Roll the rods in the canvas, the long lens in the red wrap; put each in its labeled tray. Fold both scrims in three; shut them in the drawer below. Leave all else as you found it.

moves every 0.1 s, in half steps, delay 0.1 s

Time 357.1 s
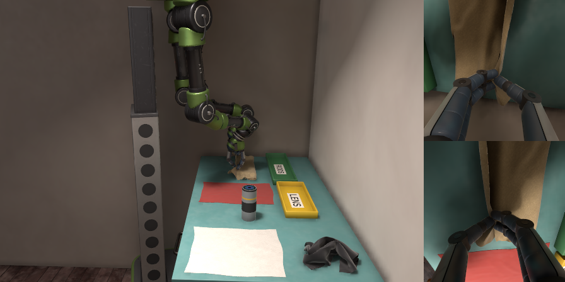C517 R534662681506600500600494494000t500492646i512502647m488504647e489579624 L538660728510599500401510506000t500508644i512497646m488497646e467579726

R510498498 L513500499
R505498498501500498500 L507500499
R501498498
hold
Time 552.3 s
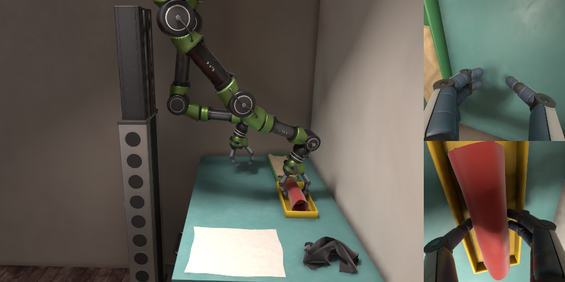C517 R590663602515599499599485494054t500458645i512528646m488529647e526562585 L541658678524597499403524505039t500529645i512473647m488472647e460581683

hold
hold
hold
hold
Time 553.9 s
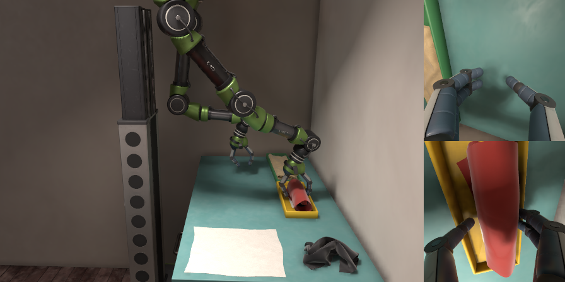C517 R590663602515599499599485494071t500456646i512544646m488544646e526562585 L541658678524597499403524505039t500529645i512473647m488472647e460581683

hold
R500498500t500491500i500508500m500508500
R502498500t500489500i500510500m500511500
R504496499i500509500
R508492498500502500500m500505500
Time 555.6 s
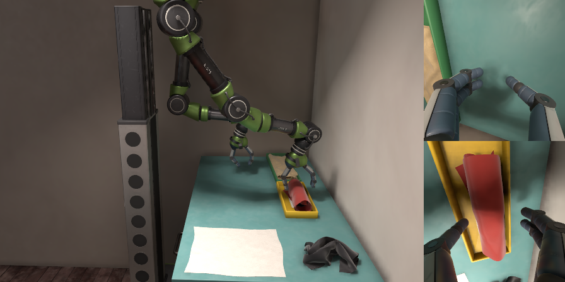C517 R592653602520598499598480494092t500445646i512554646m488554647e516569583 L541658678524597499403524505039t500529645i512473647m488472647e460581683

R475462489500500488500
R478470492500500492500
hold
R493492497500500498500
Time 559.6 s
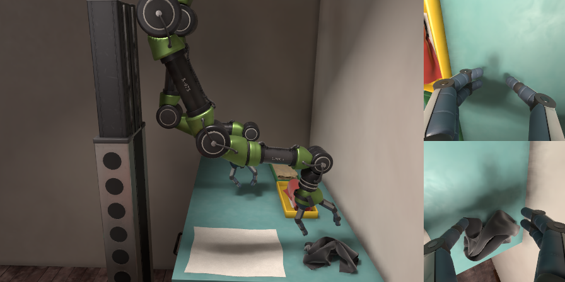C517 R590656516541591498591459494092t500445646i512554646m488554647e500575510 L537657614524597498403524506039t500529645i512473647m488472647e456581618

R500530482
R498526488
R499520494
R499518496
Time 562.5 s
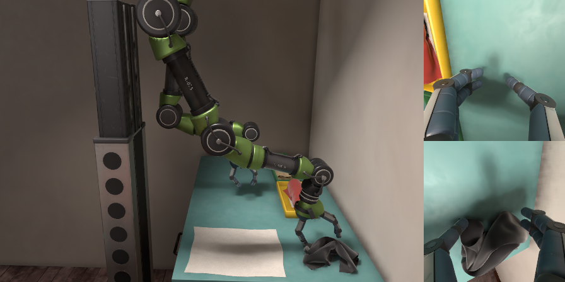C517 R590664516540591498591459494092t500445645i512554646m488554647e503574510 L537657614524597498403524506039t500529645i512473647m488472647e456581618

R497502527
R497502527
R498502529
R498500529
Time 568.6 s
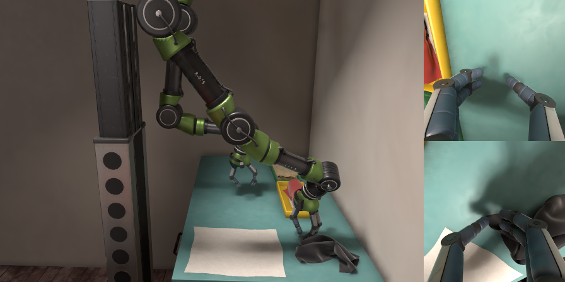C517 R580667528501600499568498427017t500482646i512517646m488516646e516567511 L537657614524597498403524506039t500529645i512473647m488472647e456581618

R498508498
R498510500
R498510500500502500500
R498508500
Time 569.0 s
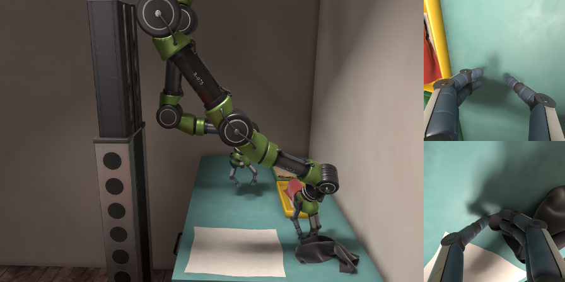C517 R580668528501600498563498422017t500482646i512517646m488516646e517567510 L537657614524597498403524506039t500529645i512473647m488472647e456581618

hold
hold
hold
R498500498
hold
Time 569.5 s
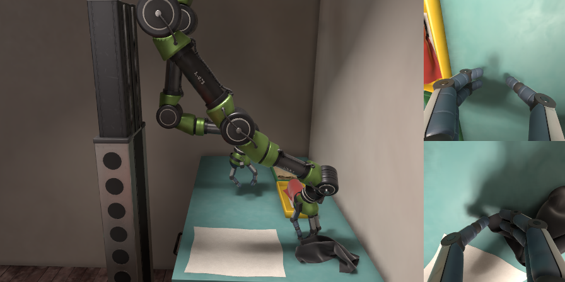C517 R580669528501600498562498422017t500482645i512517646m488516646e517566510 L537657614524597498403524506039t500529645i512473647m488472647e456581618

R498502500
R498502500
hold
R498504498t500499500
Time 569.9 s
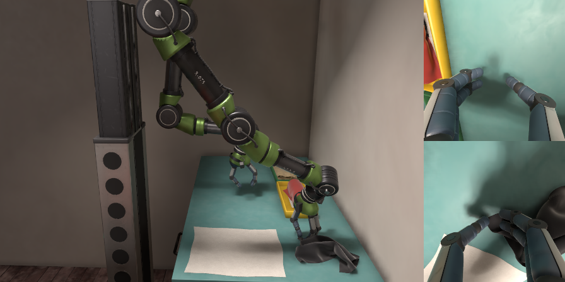C517 R580669528501600499562498422017t500482645i512517646m488516646e518566511 L537657614524597498403524506039t500529645i512473647m488472647e456581618

Rm500501500
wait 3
Rt500503501i500496501m500497501
R500502498i500495500m500496500
Rt500504500i500495500m500496500
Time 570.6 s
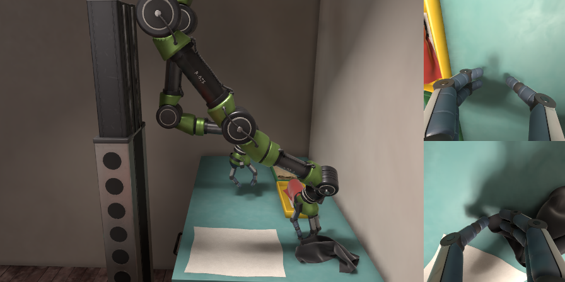C517 R580669528501600499562498422015t500483645i512515647m488515647e518566510 L537657614524597498403524506039t500529645i512473647m488472647e456581618

R499504496t500505500i500494500m500495500
R501502494t500505500i500495500m500495500
Rt500504500i500495500m500495500
R499502494t500504500i500495500m500495500
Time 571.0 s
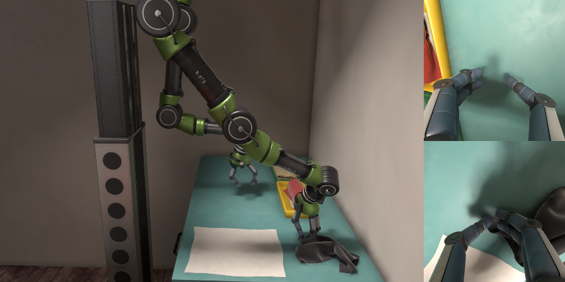C517 R581669527501600499562498422004t500489645i512509647m488510646e519565510 L537657614524597498403524506039t500529645i512473647m488472647e456581618

R499502496t500504500i500495500m500495500
R499502496t500504500i500495500m500495500
R499504496t500504500i500495500m500495500
Rt500504500i500496500m500495500
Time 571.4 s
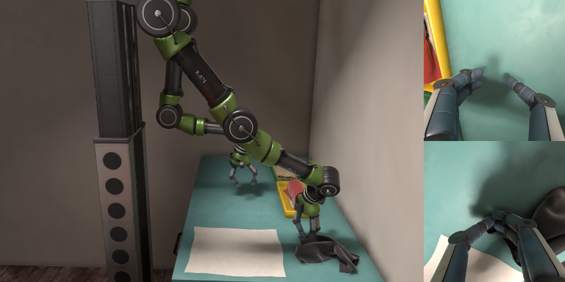C517 R581669527501600499562498422000t500493645i512504647m488505647e520564510 L537657614524597498403524506039t500529645i512473647m488472647e456581618

R498502498t500505500
Rt500506500
Rt500509495i500492496m500492496
Rt500518490i500484492m500485492
Rt500524485i500479489m500479489
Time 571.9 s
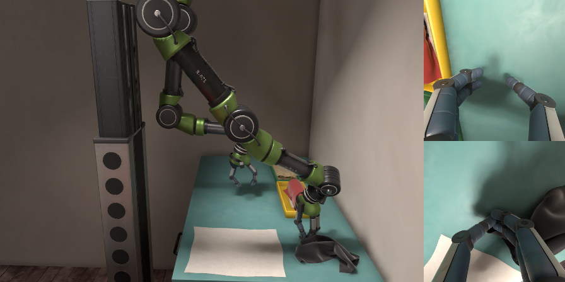C517 R581669527501600498562498422000t500495646i512502647m488503647e520564510 L537657614524597498403524506039t500529645i512473647m488472647e456581618

hold
Rt500521487i500482490
hold
hold
hold
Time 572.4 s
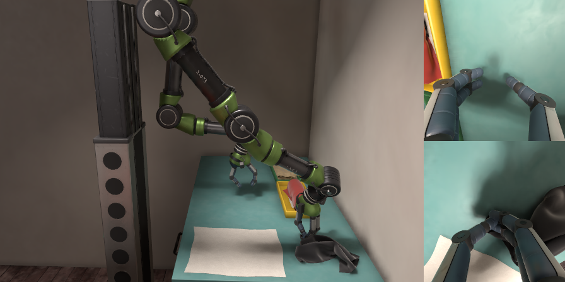C517 R581669527501600498562498422000t500498644i512500646m488500646e520564510 L537657614524597498403524506039t500529645i512473647m488472647e456581618

R496496499
R496494499
R494490501498498498500
R496484503
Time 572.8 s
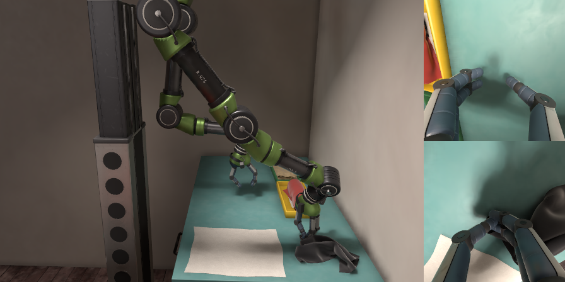C517 R581669526501600498563498422000t500498644i512500646m488500646e519565510 L537657614524597498403524506039t500529645i512473647m488472647e456581618

R495480503497496496500
R495478503497496496500
R495478503497496496500
R495480503498496498500
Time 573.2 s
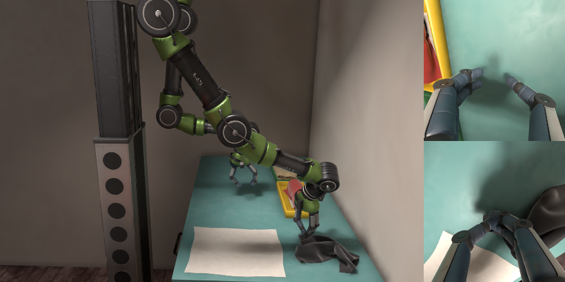C517 R581666527503600497564495423000t500498644i512500646m488500646e514569511 L537657614524597498403524506039t500529645i512473647m488472647e456581618

R496480503498496498500
R496480503498496498500
R496482503t500497501i500503500m500503500
R496486503498498498500i500504500m500504500
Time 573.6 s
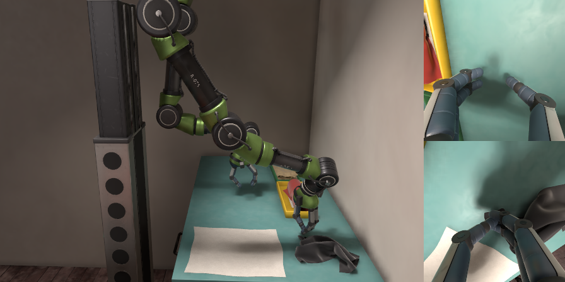C517 R580662528504600495566494425000t500497644i512501647m488501646e511570511 L537657614524597498403524506039t500529645i512473647m488472647e456581618

Rt500498501m500503500
Rt500507497i500496497m500496497
Rt500509496i500494497m500493497
Rt500504499i500497499m500497499
Rt500500501i500499500m500499500
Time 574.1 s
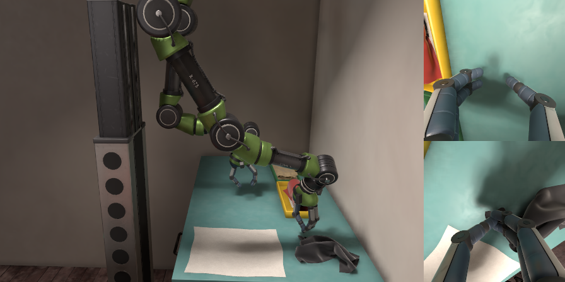C517 R580662528504600495566493425000t500496645i512504647m488503646e510571511 L537657614524597498403524506039t500529645i512473647m488472647e456581618

Rt500499500i500501500m500501500
Rt500498500
hold
R500498498t500500499i500499500m500499500
Rt500502499i500498499
Rm500498499
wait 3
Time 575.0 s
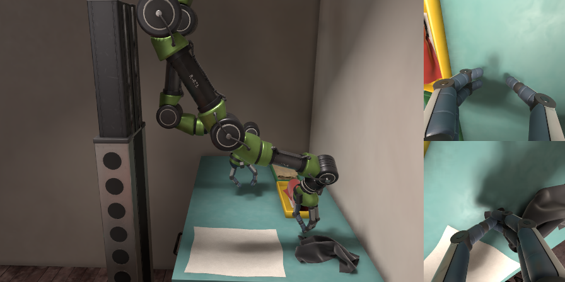C517 R580662528504600495566493425000t500496644i512503646m488503646e510571511 L537657614524597498403524506039t500529645i512473647m488472647e456581618

Rt500498500i500502500m500502500
Rt500487501i500513501m500513501
Rt500480501i500525501m500525501
Rt500477501i500521501m500521501
Rt500481500i500519500m500519500
Ri500510500m500510500
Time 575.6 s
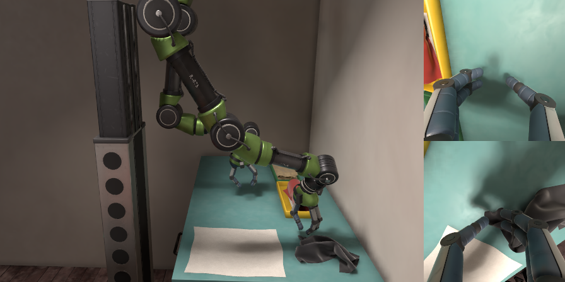C517 R580662528504600495566493425033t500475646i512525647m488525647e510571511 L537657614524597498403524506039t500529645i512473647m488472647e456581618

hold
hold
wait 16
R496498499500496500500t500505500i500494499m500494499
R495498497500488500500
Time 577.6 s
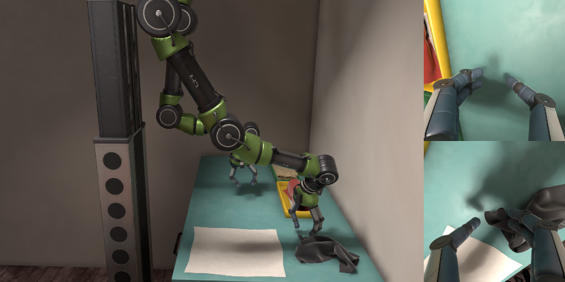C517 R580662528504600495566493425048t500467645i512532647m488532647e510571511 L537657614524597498403524506039t500529645i512473647m488472647e456581618

R495496495500478500500i500495500m500495500
R495496495502470500500t500502500i500498500m500498500
R495496495502464502500t500509498i500493499m500493499
R492496493500462502500t500503500i500498500m500498500
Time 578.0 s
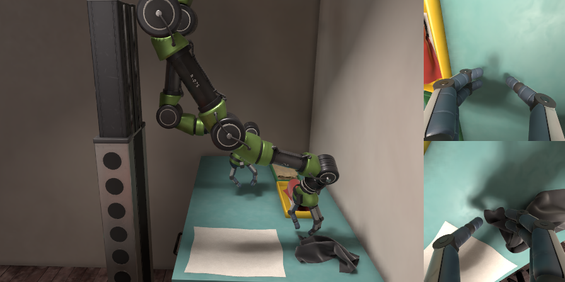C517 R580661527505600496575493434038t500472645i512526647m488526647e511570511 L537657614524597498403524506039t500529645i512473647m488472647e456581618

R494494493500460502500t500500501i500501500m500501500
R494494493500460502500t500497501
R494494493500460502500
R492496493500460502500
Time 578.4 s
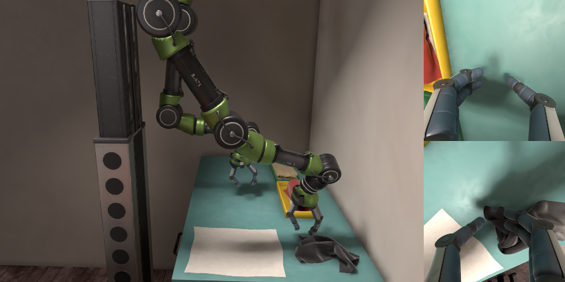C517 R579661526505600497588495453035t500474646i512526646m488526646e513569512 L537657614524597498403524506039t500529645i512473647m488472647e456581618

R492496493500460502500
R494494493500462502500
R494494493500462502500
R494494493500462502500
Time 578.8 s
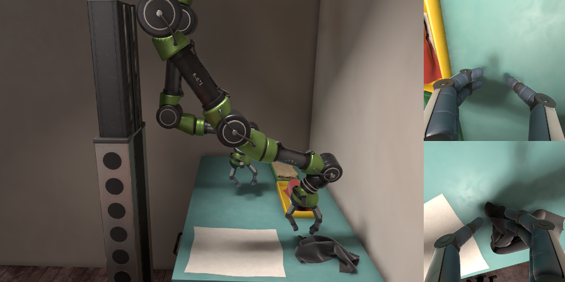C517 R578660525504600499597496475036t500473645i512526646m488526646e515568513 L537657614524597498403524506039t500529645i512473647m488472647e456581618

R495496495500468502500
R495496495500476500500
hold
R496498499500494500500
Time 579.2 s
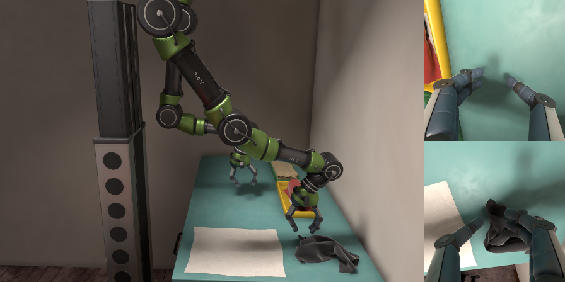C517 R578660524504600500600496492036t500473645i512526646m488526646e515568513 L537658614524597498403524506039t500529645i512473647m488472647e456581618

hold
hold
hold
R498504498 L498504500
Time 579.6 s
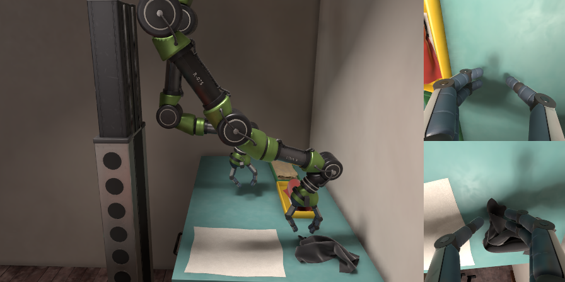C517 R578660524503600500600497494036t500473645i512526646m488526646e515568513 L537657614524597498403524506039t500529645i512473647m488472647e456581618

R498516498e504514499 L498516500e502518500
R498530498e502532500 L498530500e502534500
R498538500e500544500 L498538498e502544500
R498532500e500536500 L500532498e502538500
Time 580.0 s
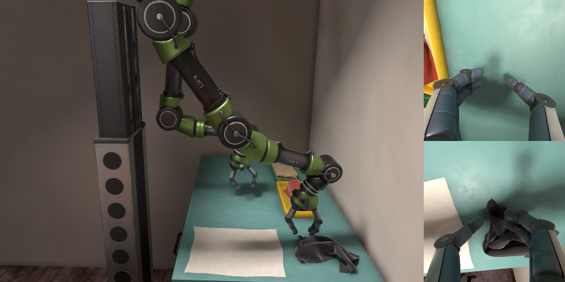C517 R578664524503600500600497494036t500473645i512526646m488526646e515572513 L537662614524597498403524506039t500529645i512473647m488472647e456585618

Re502520500
L498508500
hold
R498500498
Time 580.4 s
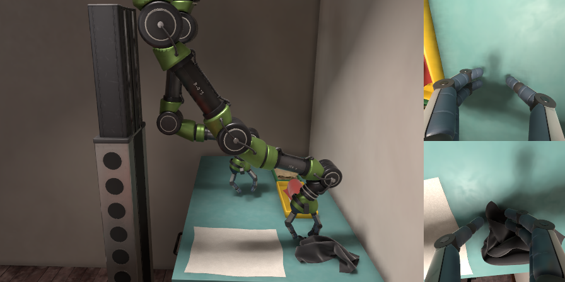C517 R578666524503600500600497494036t500473645i512526646m488526646e515575513 L537664614524597498403524506039t500529645i512473647m488472647e456588618

hold
hold
R500500500
R498502500
R498506500
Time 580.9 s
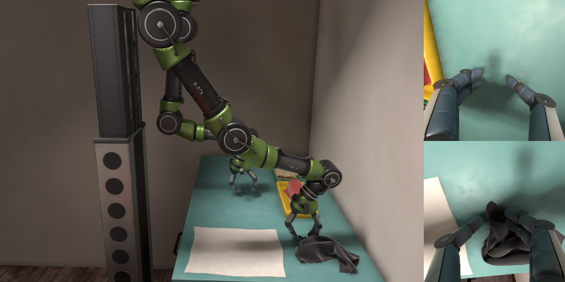C517 R578666524503600500600497494036t500473645i512526646m488526646e515574513 L537664614524597498403524506039t500529645i512473647m488472647e456588618

R498508500500500502500
R500510500
R500508500
R500506500
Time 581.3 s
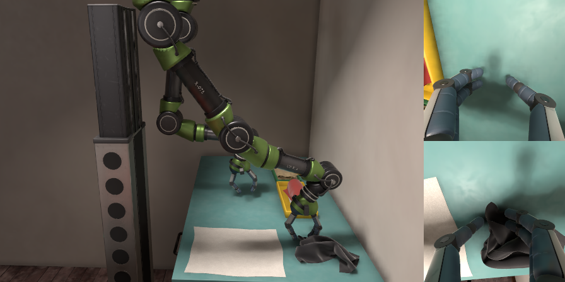C517 R578668524503600500600498494036t500473645i512526646m488526646e518573514 L537664614524597498403524506039t500529645i512473647m488472647e456588618

R498504498
hold
hold
R498500500
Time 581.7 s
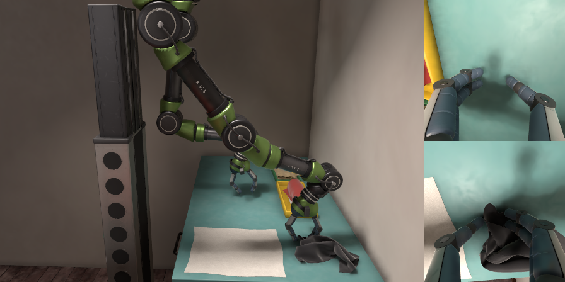C517 R578669524502600500600498494036t500473645i512526646m488526646e518572514 L537664614524597498403524506039t500529645i512473647m488472647e456588618

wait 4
R498502498
hold
hold
R498502500t500499500
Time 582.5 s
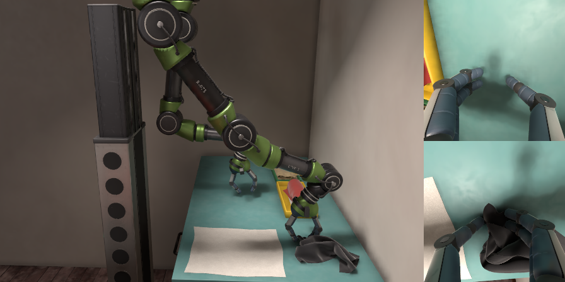C517 R578669524502600500600498494036t500473645i512526646m488526646e519572514 L537664614524597498403524506039t500529645i512473647m488472647e456588618

R498504500500500500500
hold
Rt500499501
hold
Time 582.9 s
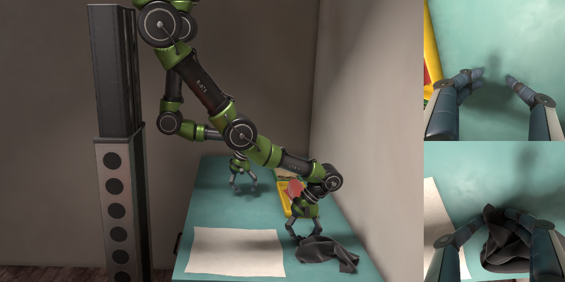C517 R578669524502600500600498494036t500473645i512526646m488526646e519571514 L537664614524597498403524506039t500529645i512473647m488472647e456588618

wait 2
Rt500504500i500496500m500496500
hold
R498502498t500505500i500496500m500496500
Ri500496500m500496500
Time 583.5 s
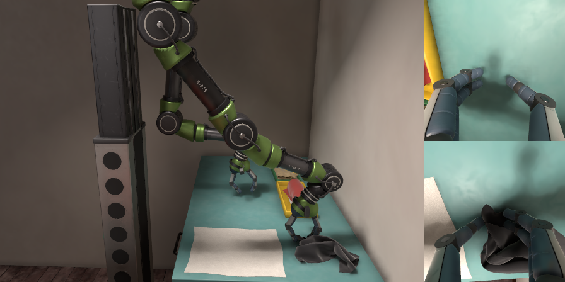C517 R578669524501600500600499494031t500475645i512523646m488523646e520571514 L537664614524597498403524506039t500529645i512473647m488472647e456588618

Rt500505500i500496500m500496500
Rt500505500i500496500m500496500
Ri500496500m500496500
Rt500505500i500496500m500496500
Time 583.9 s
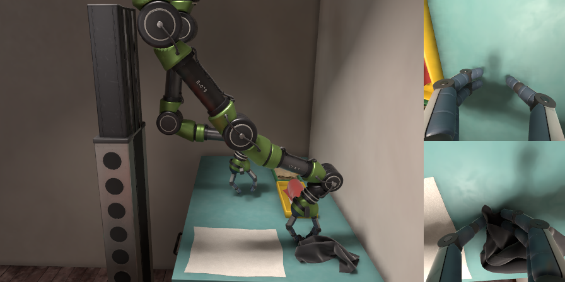C517 R578669524502600500600498494022t500479645i512518646m488518646e519571514 L537664614524597498403524506039t500529645i512473647m488472647e456588618

R500504500t500505500i500496500m500496500
Rt500505500i500496500m500496500
R500502500t500505500i500496500m500496500
Rt500505500i500496500m500495500
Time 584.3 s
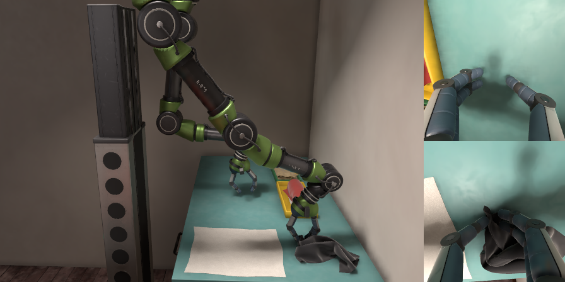C517 R578669524502600500600498494014t500483645i512514646m488514646e520571514 L537664614524597498403524506039t500529645i512473647m488472647e456588618

Rt500505500i500496500m500495500
Rt500505500i500496500m500495500
R498504498t500505500i500495500m500495500
Rt500505500i500495500m500495500
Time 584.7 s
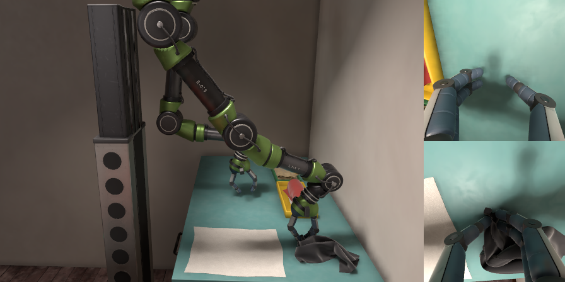C517 R578669524502600500600498494004t500488645i512509647m488509647e519571514 L537664614524597498403524506039t500529645i512473647m488472647e456588618

Rt500505500i500495500m500495500
R500502498t500505500i500495500m500495500
Rt500506500i500494500m500494500
Rt500507499i500493499
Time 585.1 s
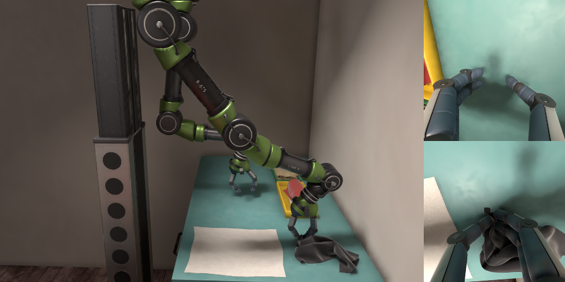C517 R578669524502600500600498494000t500489647i512507648m488505648e519572514 L537664614524597498403524506039t500529645i512473647m488472647e456588618

Rt500507497i500494497m500495498
Rt500517492i500486493m500487494
R500504500t500525487i500480490m500481490
Rt500527485i500478489m500479489
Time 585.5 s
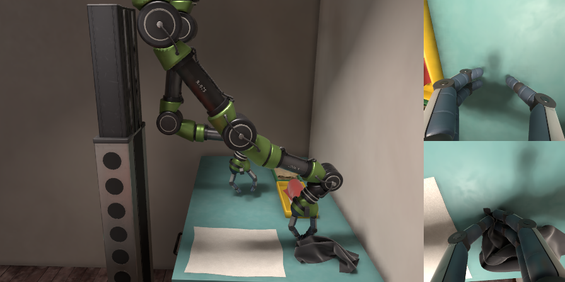C517 R578669524502600500600498494000t500491646i512504647m488503647e519572514 L537664614524597498403524506039t500529645i512473647m488472647e457588618

Rm500480489
R498502498
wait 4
R496504499
hold
hold
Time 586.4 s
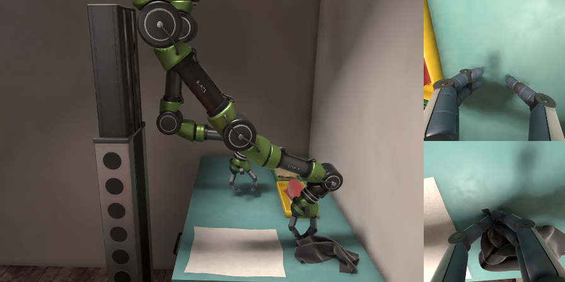C517 R578669524502600500600498494000t500491646i512503647m488503647e519572514 L537664614524597498403524506039t500529645i512473647m488472647e456588618

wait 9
R496498499 L500494498
R496486499e504480501 L500480498e502484500
R496466501e504462501 L498462498e502464500
R498446500t500525486e502446502 L498444500e500448500
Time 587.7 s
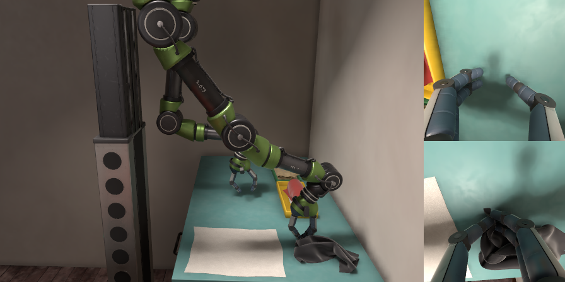C517 R578667524502600500600498494000t500491646i512502646m488503647e518570514 L537662614524597498403524506039t500529645i512473647m488472647e456586618

R496434501e498446500 L496436501e500444500
R496434499e498446500 L498436500e502444500
R498444498e506440501 L498446500e504444499
R498462498e515444501 L500464500e506454499
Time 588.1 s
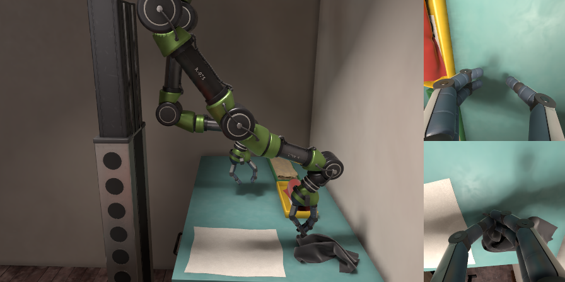C517 R577657524502600500600498494000t500491646i512502646m488503647e517561514 L537651614524597498403524506039t500529645i512473647m488472647e456576618

Re515464501
hold
hold
hold
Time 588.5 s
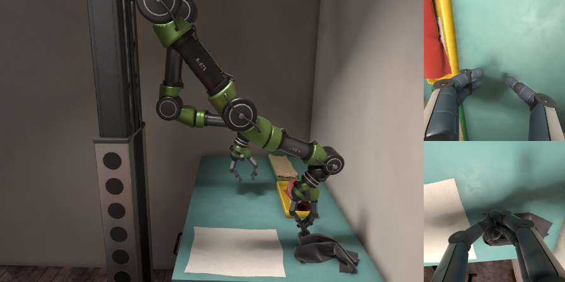C517 R578655524502600500600498494000t500491646i512502646m488503647e519557514 L537649614524597498403524506039t500529645i512473647m488472647e457573618

L496498499
hold
hold
R500490498501502496500
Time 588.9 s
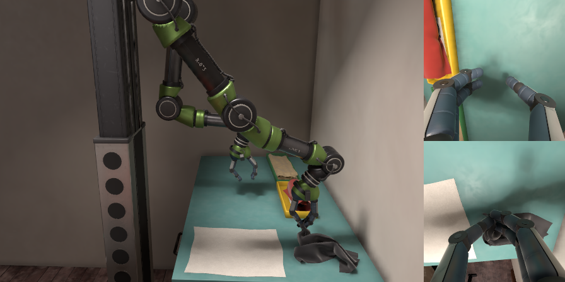C517 R578654524502600500600498494000t500491646i512502646m488503647e518557514 L537649614524597498403524506039t500529645i512473647m488472647e456573618

R501478494506504491500
R501460487510510481500
R503442483517514474500
R504432481520516469500
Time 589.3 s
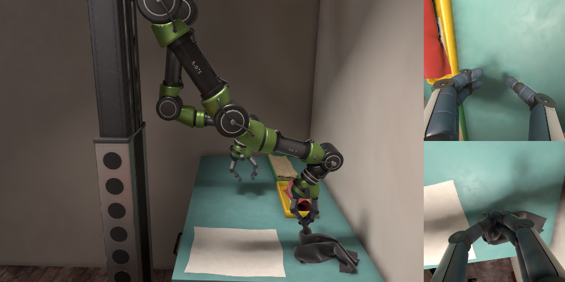C517 R579649522511599505599490489000t500491646i512502646m488503647e508563511 L537649614524597498403524506039t500529645i512473647m488472647e456573618

R504426481522518467500
R502424481522518467500
R503424483521518465500
R503424487521518465500
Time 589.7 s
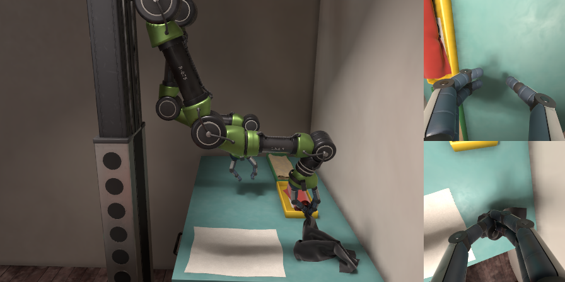C517 R580637519530594515594474477000t500491646i512502646m488503647e494569507 L537649614524597498403524506039t500529645i512473647m488472647e456573618

R502422489521518465500
R500422490522518467500
R498422492522518467500i500483491
R497422495523518473500
